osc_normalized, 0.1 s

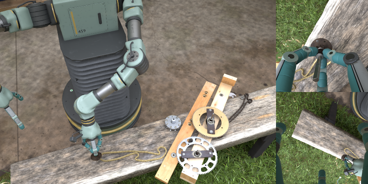R 439 -400 343, 0 0 -100, 0 100 0, 142, tips 0 -82 147, 71 41 147, -71 41 147. L 578 -119 116, 45 -4 -89, -43 -88 -18, 9, tips 0 10 146, 14 -9 147, -10 -4 146. Camera 1134 -75 1196, -60 18 -78, 29 96 -1

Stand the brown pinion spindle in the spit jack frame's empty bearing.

[0.000, 0.000, 0.000, 0.000, 0.000, 0.000, -1.00, 0.000, 0.000, 0.000, 0.000, 0.000, 0.000, 0.000, 0.000, 0.000, 0.000, 0.000, 0.000, 0.000, 0.000, 0.000, 1.00, 0.000, 0.000, 0.000, 0.000, 0.000, 0.000, 0.000, 0.000, 0.000]
